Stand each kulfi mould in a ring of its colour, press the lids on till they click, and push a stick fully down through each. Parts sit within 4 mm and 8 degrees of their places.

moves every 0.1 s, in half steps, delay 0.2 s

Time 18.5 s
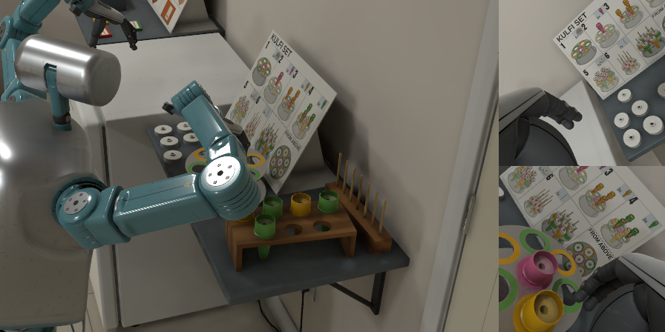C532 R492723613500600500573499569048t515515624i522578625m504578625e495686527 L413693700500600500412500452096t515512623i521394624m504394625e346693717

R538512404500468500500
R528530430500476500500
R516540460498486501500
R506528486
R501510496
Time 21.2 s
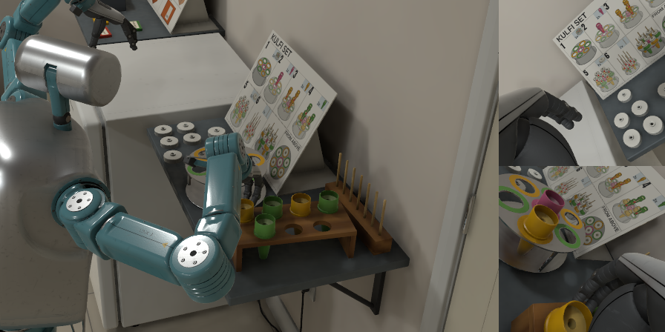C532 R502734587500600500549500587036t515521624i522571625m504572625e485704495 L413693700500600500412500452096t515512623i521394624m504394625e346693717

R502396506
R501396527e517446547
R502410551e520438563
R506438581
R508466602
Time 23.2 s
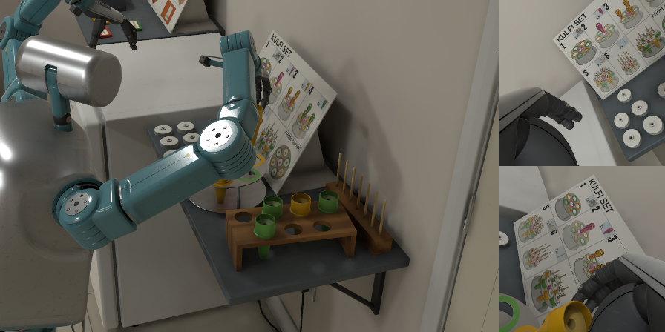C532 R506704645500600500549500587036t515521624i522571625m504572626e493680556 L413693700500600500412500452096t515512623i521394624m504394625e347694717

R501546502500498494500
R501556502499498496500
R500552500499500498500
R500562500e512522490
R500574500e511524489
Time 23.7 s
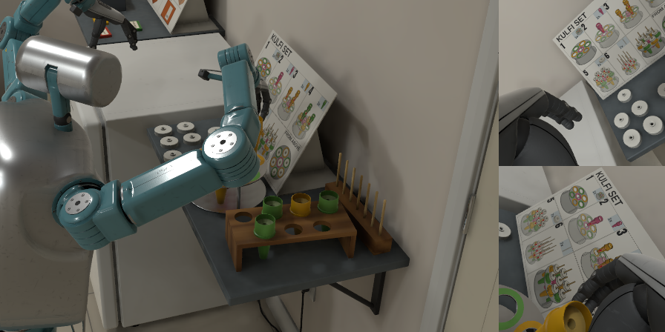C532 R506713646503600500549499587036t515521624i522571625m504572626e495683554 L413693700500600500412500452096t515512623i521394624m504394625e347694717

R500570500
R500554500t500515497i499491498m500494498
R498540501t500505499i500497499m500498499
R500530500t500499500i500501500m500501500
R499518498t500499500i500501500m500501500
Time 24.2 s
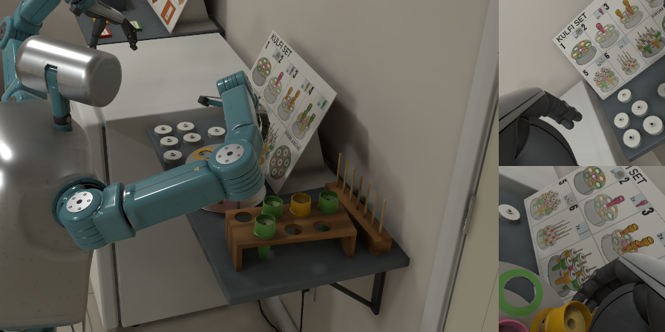C532 R506729646503600500549499587036t515520624i522571625m504572626e498690552 L413693700500600500412500452096t515512623i521394624m504394625e347694717

Rt500499500i500502500m500502500
R500500500t500498500i500502500m500502500
Rt500495500i500505500m500506500
Rt500496500m500504500
Rt500498500i499503500
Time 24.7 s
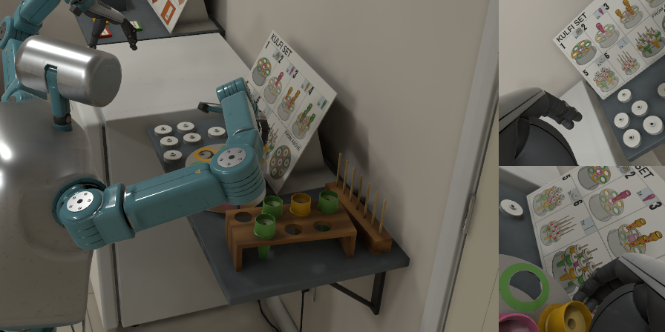C532 R506732646503600500549499587042t515518624i522574625m504575626e499692552 L413693700500600500412500452096t515512623i521394624m504394625e347694717

hold
R501488498
R503464495
R512448476
R527448449
R541462424501500502500e501494431
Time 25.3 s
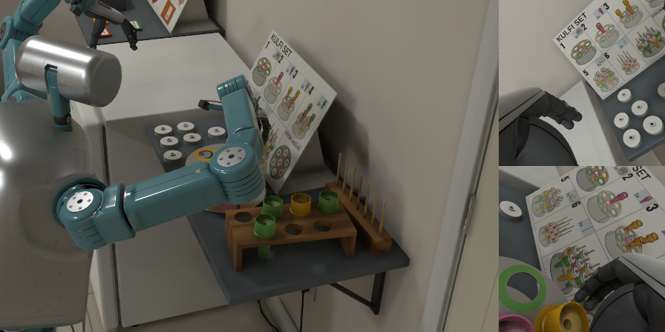C532 R507729645503600500549499587048t515515624i521578625m504579626e498690552 L413693700500600500412500452096t515512623i521394624m504394625e347694717

R548478414e501502423
R551492409499500502500e500516419
R551504407e498524419
R549508407e493520423
R549512407501500502500
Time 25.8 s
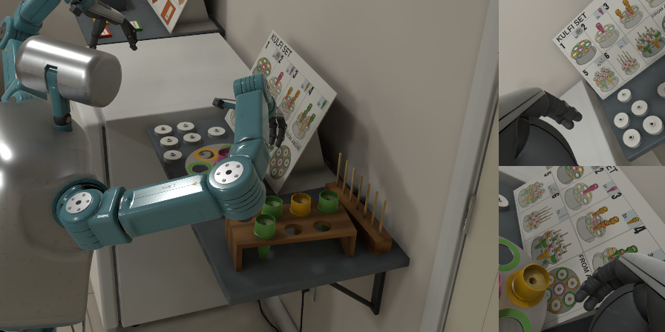C532 R517721627502600500549499587048t515515624i521578625m504579626e499690535 L413693700500600500412500452096t515512623i521394624m504394625e347694717

R549512409
R550516411499500502500
R543520424
R530524444
R517520466
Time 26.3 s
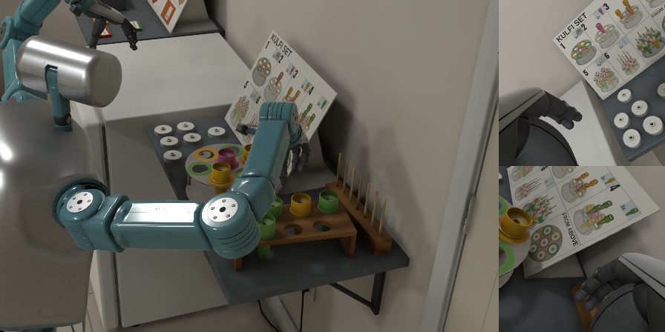C532 R530724603501600500549499587048t515515624i521578625m504579626e496697516 L413693700500600500412500452096t515512623i521394624m504394625e347694717

R508510485
hold
hold
R501510502
R501520502
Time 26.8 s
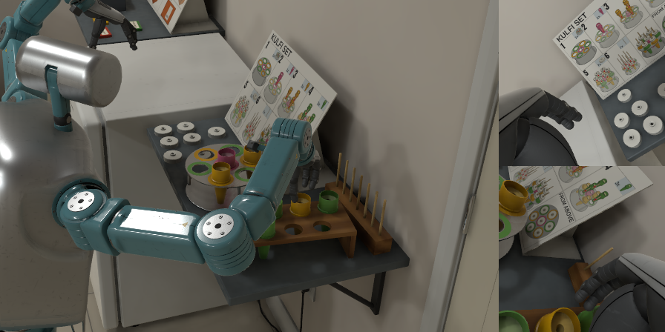C532 R534728594501600500548500587048t515515624i521578625m504579626e494701510 L413693700500600500412500452096t515512623i521394624m504394625e347694717

R498526501
R498524501501500502500t500504500i500498500m500496499
R500518500t500506500i500495500m500494499
R500512500e496496495
Rt500501500i500496500m500495500e497494497
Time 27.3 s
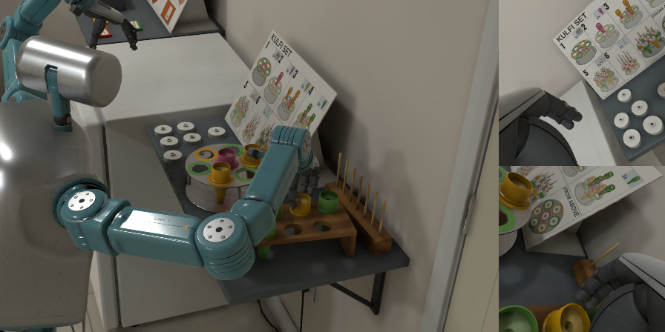C532 R534733594500600500549500587045t515516624i521577625m504577625e494703510 L413693700500600500412500452096t515512623i521394624m504394625e347694717

R500500500t500499500i500496500m500501500
Ri500496500
Rt500503500i500499500m500499500
Rt501512498i500496499m501496499
Rt502519496i500491498m501493499
Rt501514497i500493498m500495499
Rt501513498i499491499m500494499
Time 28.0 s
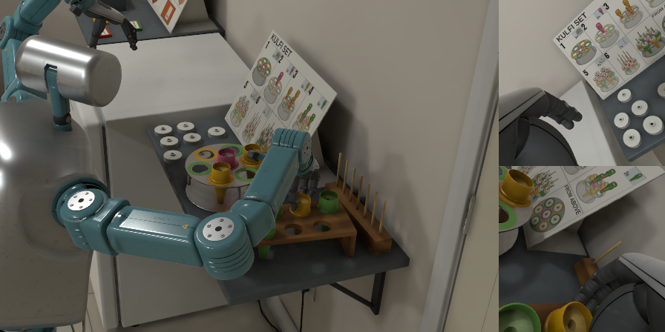C532 R534734594500600500549500587038t515519624i521572625m504573625e494702509 L413693700500600500412500452096t515512623i521394624m504394625e347694717

hold
R500486500
R500460500i500492498
R500428500
R500404500
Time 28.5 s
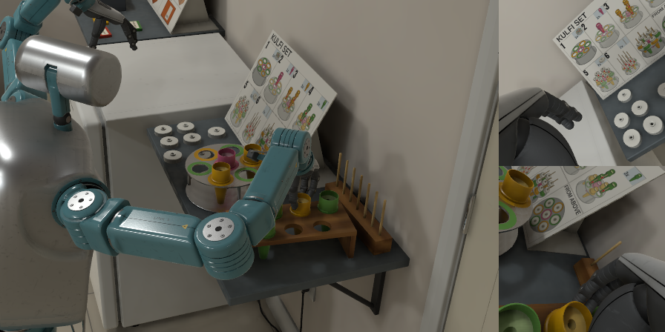C532 R534733594500600500549500587036t515520624i521571626m504572625e494702509 L413693700500600500412500452096t515512623i521394624m504394625e347694717

R494394508t501516497i499491498
R481400520t501518496i499490498m500494498e500450535
R461424538t501520495i499489497m500493498e498450536
R440452558
R425476573i500488497
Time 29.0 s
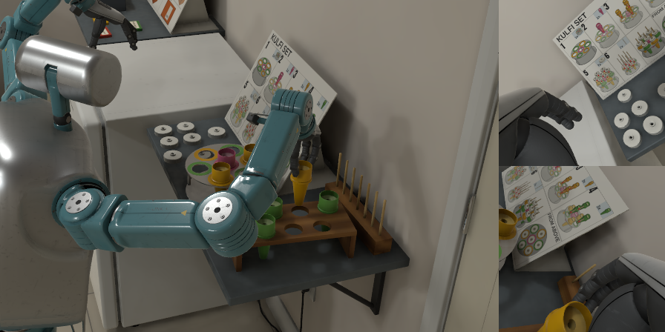C532 R532710596500600500548500587036t515520624i521571625m504572625e495693516 L413693700500600500412500452096t515512623i521394624m504394625e347693717

R420484578
R420490578
R420494578e497466555
R420496578
R420494578
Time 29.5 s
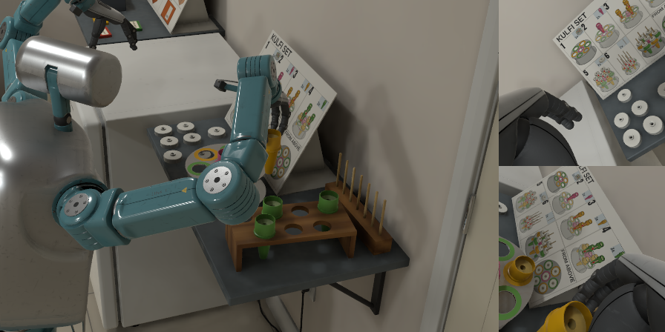C532 R514702614500600500549500587036t515521624i522571625m503572625e495684527 L413693700500600500412500452096t515512623i521394624m504394625e347694717

R422498578
R422498578
R420500578e477468573
R420502578
R430508568
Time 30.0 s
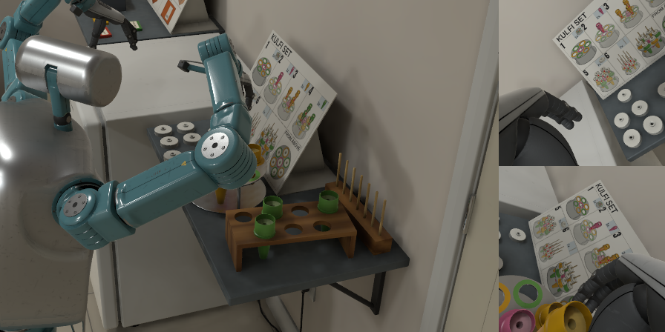C532 R493702635500600500549500587036t515521624i522571625m503572625e493676545 L413693700500600500412500452096t515512623i521394624m504394625e347693717

R448514552
R469516530
R487510512
R497502503
hold
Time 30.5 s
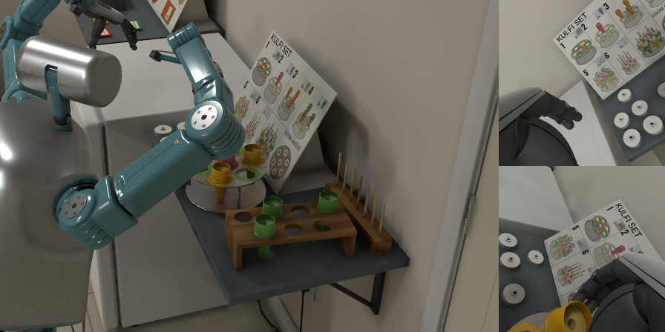C532 R477704650500600500549500587036t515521624i522571625m503572625e487672560 L413693700500600500412500452096t515512623i521394624m504394625e347694717

hold
R500522500499500498500
R500544500498500494500
R500554500
R500552500e508510498
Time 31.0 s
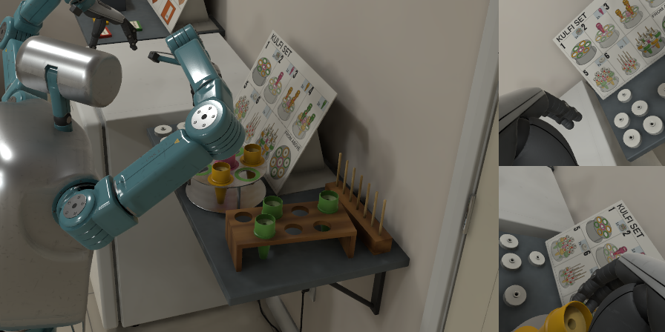C532 R477706651501600500549500587036t515521624i522571625m503572625e488673561 L413693700500600500412500452096t515512623i521394624m504394625e347694717

R500564500
R500572500
R500568500
R500554500t500514497i499491498m501494498
R499540498t500505499i500497499m500498499
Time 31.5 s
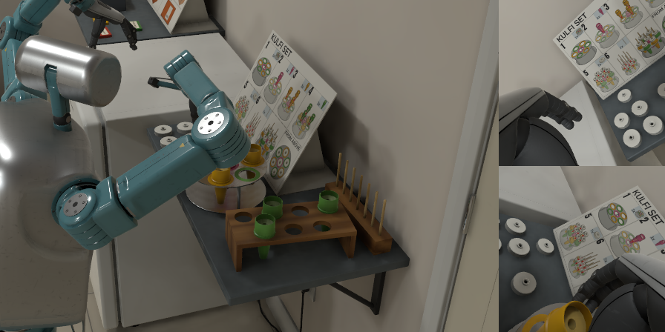C532 R477722651503600499549499587036t515521624i522571625m503572625e491678561 L413693700500600500412500452096t515512623i521394624m504394625e347694717

R500530500t500499500i500501500m500501500
R500516500t500499500i500501500m500501500
Rt500499500i500502500m500502500
Rt500498500i500502500m500503500
R500500500t500496500i500505500m500505500
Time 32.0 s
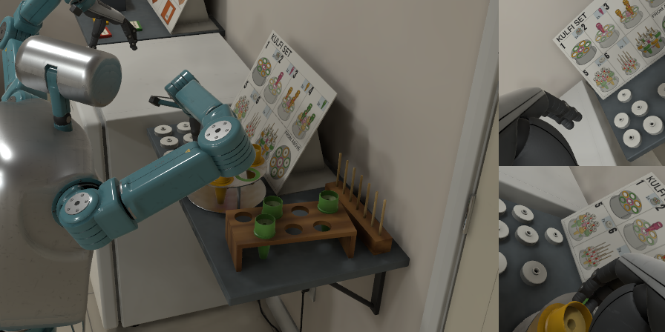C532 R477732651502600499548499587039t515518624i522573625m504573625e493682562 L413693700500600500412500452096t515512623i521394624m504394625e347694717

Rt500497500
hold
hold
R503476495500502500500
R511452487500504500500e493476481
R528444461502512499500e496472455
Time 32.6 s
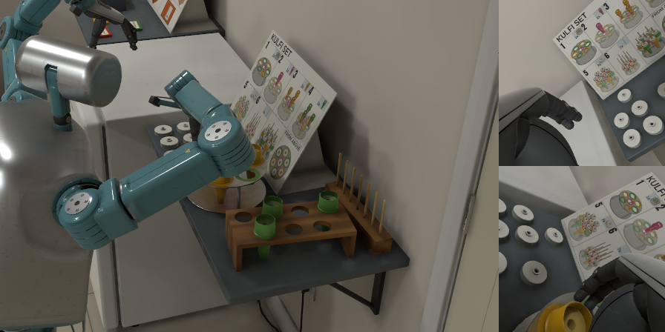C532 R477732651502600499549499587048t515515624i522578625m504579625e493682562 L413693700500600500412500452096t515512623i521394624m504394625e347694717

R544454434500520500500e504482432
R556472418501524502500e507492421
R561486412501526502500
R562496410500528500500
R562502410498528501500
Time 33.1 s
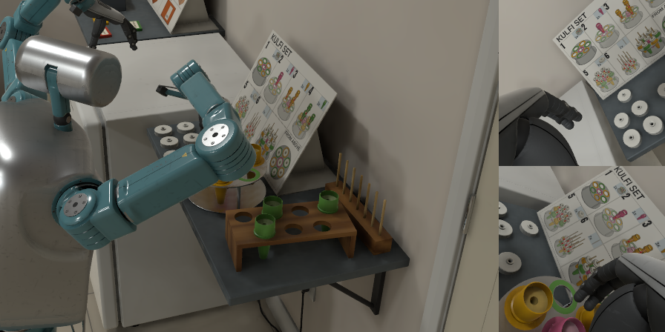C532 R486721638502600500559499581048t515515624i522578625m504579625e493678549 L413693700500600500412500452096t515512623i521394624m504394625e347694717

R561506412498526501500
R561508412500526500500e494518421
R562510410501528502500e489518424
R560512410499528502500
R561514412498526501500
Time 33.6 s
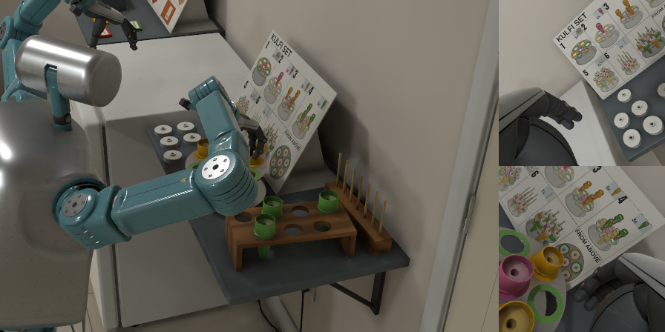C532 R502722615501600500577499564048t515515624i522578625m504579625e494682527 L413693700500600500412500452096t515512623i521394624m504394625e347694717

R556518418500524500500
R546520435500520500500
R531522456500514500500
R517514479498508501500
R504506493
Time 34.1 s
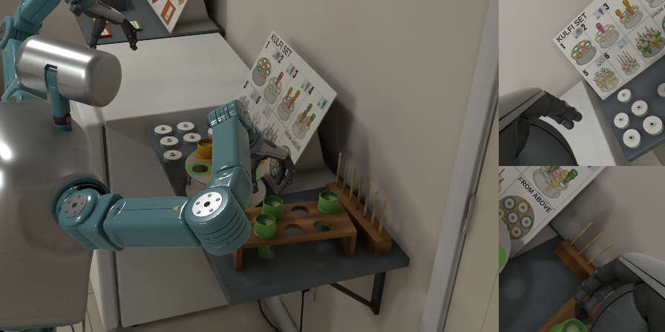C532 R516726594500600501589500545048t515515624i522578625m504579625e491690510 L413693700500600500412500452096t515512623i521394624m504394625e347694717

hold
hold
hold
R500510500
R500520500e499502496
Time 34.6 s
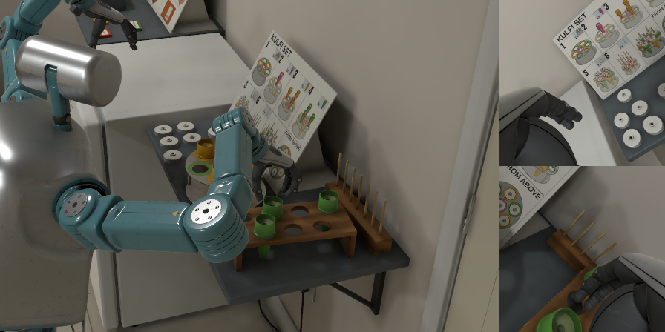C532 R518728591500600500591500542048t515515624i522578625m504579625e490691508 L413693700500600500412500452096t515512623i521394624m504394625e347694717

R500524500
R498520501t500504500i499498500m501497500
R500518500t500506500i499495500m501495500
R500512500m500495500
R500506500t500504500i500495500m500495500
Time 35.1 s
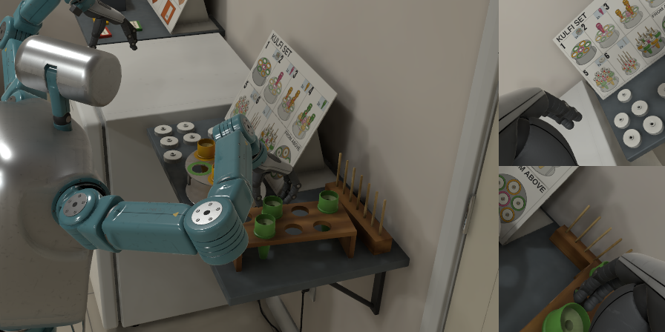C532 R518733591500600500591500542045t515517624i521577625m504577625e490692507 L413693700500600500412500452096t515512623i521394624m504394625e347693717

Rt500499500i500501500m500495500
Rt500504500i500498500m500499500
Rt501512498i500493499m500498499
Rt501515497i500491498m500497498
Rt501512498i500494499m500497499
Rt501513498i500492499m500496499
hold
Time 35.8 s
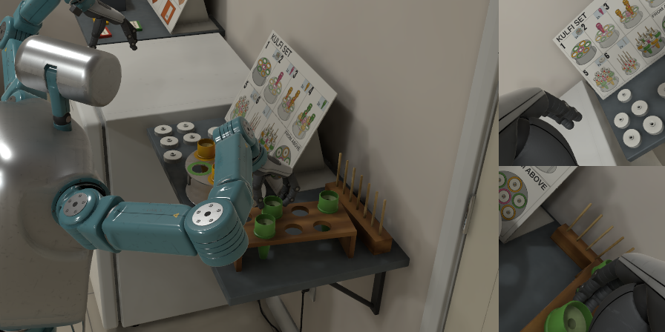C532 R518734591500600500591500542037t515521624i521573625m504573625e491693507 L413693700500600500412500452096t515512623i521394624m504394625e347693717

Rt501513497
R500488500i499491498
R500462500t501514497
R501432502m500495499
R501408502
R496400509500504500500t501516497i500489498e492452523
R490402524500508500500t501518495i500488497m501494498e492442540
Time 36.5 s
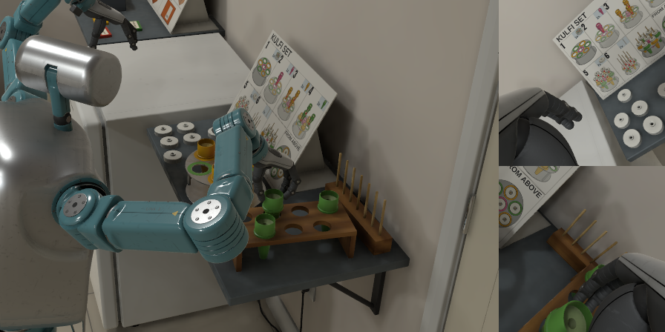C532 R518726591500600500591500542037t515521624i521573625m504573625e490691508 L413693700500600500412500452096t515512623i521394624m504394625e347693717

R481418549499518498500t501520495i499486497m501492498e497438565
R473444574499526498500e499436592
R465466591500532500500e495438607
R463482598500536500500
R463490598500536500500
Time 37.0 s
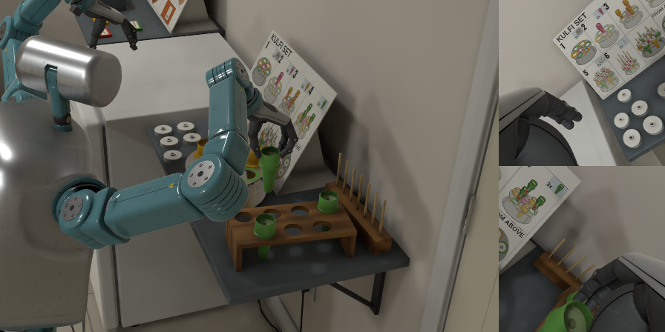C532 R515704600500600500595500531036t515522624i521573625m504573625e489676522 L413693700500600500412500452096t515512623i521394624m504394625e347694717

R465496597499536498500
R469504583499530498500
R477514560502522499500e480490576
R488516532502512499500
R495508512
